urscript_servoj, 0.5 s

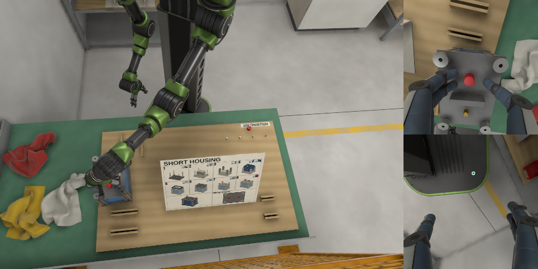R joints 1 -28 84 0 -95 0, 129 -222 548, 0 0 -100, 100 0 0, 126, tips 0 -75 146, 12 74 147, -12 74 147. L joints -8 55 54 27 -80 135, 783 75 1010, 1 3 -100, 57 -82 -2, 44, tips 0 31 145, 12 -30 146, -12 -31 147. Torso joints 603. Base. Camera 882 459 2075, -40 -11 -91, -39 92 7
servoj([0.0092, -0.4902, 1.4601, -0.0059, -1.6654, -0.0083]) # right
rq_move(0) # right
set_thumb([0.000, -0.075, 0.146]) # right
set_index([0.012, 0.074, 0.147]) # right
set_middle([-0.012, 0.074, 0.147]) # right
servoj([-0.1407, 0.9575, 0.9435, 0.4736, -1.4025, 2.3475]) # left
rq_move(166) # left
set_thumb([0.000, 0.031, 0.145]) # left
set_index([0.012, -0.030, 0.146]) # left
set_middle([-0.012, -0.031, 0.147]) # left
set_torso([0.603])
set_base([0.000, 0.000, 0.0000])

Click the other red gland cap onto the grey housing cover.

servoj([0.0077, -0.4911, 1.4614, -0.0052, -1.6655, -0.0069]) # right
servoj([-0.1123, 0.8725, 1.2386, 0.4528, -1.5695, 2.4797]) # left
rq_move(164) # left
set_index([0.012, -0.031, 0.146]) # left
set_base([0.000, 0.000, 0.0002])
